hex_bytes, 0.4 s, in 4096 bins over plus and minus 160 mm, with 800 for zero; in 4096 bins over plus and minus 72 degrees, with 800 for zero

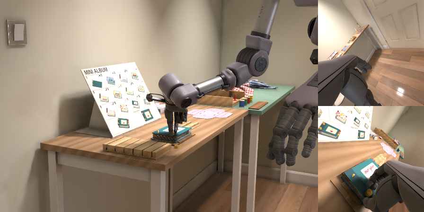R 53 392 1529, 1 100 5, 21 -5 98, 26, tips 13 25 123, 22 66 125, 5 66 124, -12 42 60, -28 40 54. L 241 200 665, 0 100 0, 88 0 48, 96, tips 15 12 123, 26 -105 124, 5 -106 125, -16 -106 122, -40 -102 103. Base. Camera 439, 0 19 98, 100 -1 0

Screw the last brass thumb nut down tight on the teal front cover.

8008037708008017F9BBC80981680D8008008008007E68068027F482F8037F482C800800800800800800000800800800800800800800800800800800800800800800800800800
